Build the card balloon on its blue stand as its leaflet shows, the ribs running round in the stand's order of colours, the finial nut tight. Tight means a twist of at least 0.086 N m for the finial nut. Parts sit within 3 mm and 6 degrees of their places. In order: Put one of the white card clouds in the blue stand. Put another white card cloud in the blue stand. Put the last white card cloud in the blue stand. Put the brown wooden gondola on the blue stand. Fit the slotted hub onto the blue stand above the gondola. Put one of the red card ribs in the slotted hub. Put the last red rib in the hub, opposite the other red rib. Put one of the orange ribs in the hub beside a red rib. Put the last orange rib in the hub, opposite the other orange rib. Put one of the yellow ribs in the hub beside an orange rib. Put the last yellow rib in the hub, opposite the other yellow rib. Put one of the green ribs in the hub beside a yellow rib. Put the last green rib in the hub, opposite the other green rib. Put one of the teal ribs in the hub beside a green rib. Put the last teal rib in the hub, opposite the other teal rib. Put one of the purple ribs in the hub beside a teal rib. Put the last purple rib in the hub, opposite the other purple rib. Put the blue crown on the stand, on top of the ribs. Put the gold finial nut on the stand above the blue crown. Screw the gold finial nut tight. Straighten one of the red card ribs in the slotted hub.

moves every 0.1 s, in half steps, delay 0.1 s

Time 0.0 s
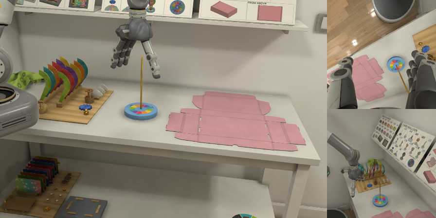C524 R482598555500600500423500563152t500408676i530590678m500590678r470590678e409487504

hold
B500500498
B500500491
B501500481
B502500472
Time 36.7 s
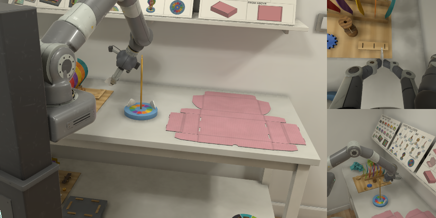C524 R451648654451585521519487597000t500490674i530626656m500511676r470626656e463529565

R610488426505494508500e564500455
R610490426505494508500e559504455
R608490425505494508500
R606488417505496508500
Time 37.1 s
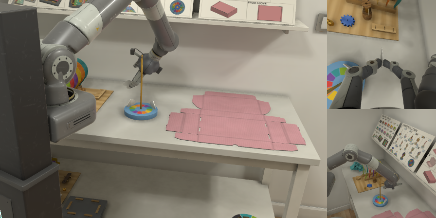C524 R475645639446581524516482597000t500490674i530626656m500511676r470626656e477527554

R598490412507498507500
R588494407507500507500
R574500404507500507500
R546508412509500506500
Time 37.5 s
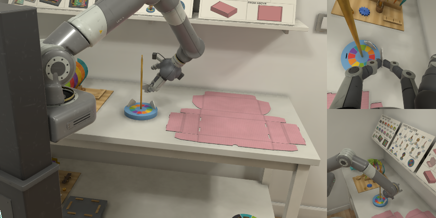C524 R497643619441576527515477596000t500490674i530626656m500511676r470626656e490527541

R515516422508500505500
R478524431507500503500
R451530437507500503500
R442528449505502504500
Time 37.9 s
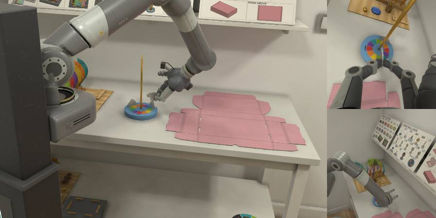C524 R501646601439572533516471594000t500490674i530626656m500511676r470626656e496525529

R446524463503502505500
R459524476502500503500
R473522487501500502500
R486518492
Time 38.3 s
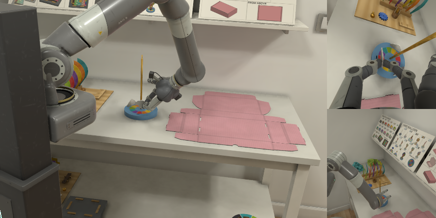C524 R490652593437569536518468593000t500490674i530626656m500511676r470626656e497524524

R493512497
R497506499e499502506
Re499500506
hold
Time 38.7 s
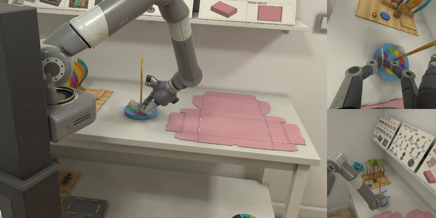C524 R488655592437569536518468593000t500490674i530626656m500511676r470626656e498525524

hold
hold
R499502498499500498500
R497504499496498498500
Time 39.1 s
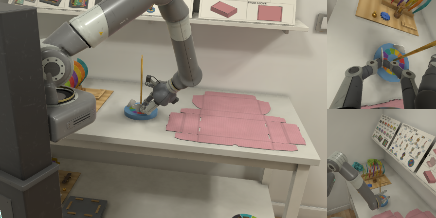C524 R488655592437569536518468593000t500490674i530626656m500511676r470626656e498525524

R498506501
R501510502
R500510500
R499506498
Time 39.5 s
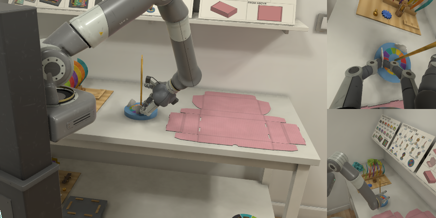C524 R487656592437570534517470594000t500490674i530626656m500511676r470626656e498525525

R499502498
R501502497
R502502496
R501500497498500501500
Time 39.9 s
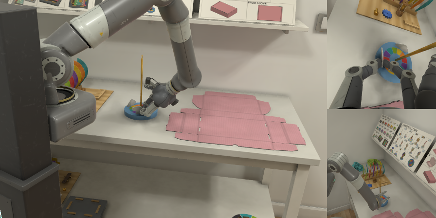C524 R487657591437570534517470594000t500490674i530626656m500511676r470626656e498526525

R504498502487500499500
R507498507476500499500
R507498512470500498500
R506500513471500499500
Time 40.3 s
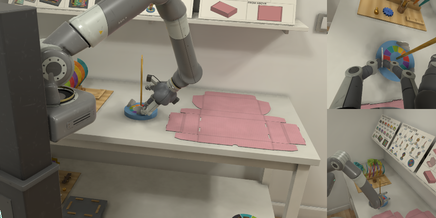C524 R488657592437574526518481597000t500490674i530626656m500511676r470626656e496525530

R504498507483500499500
hold
hold
hold
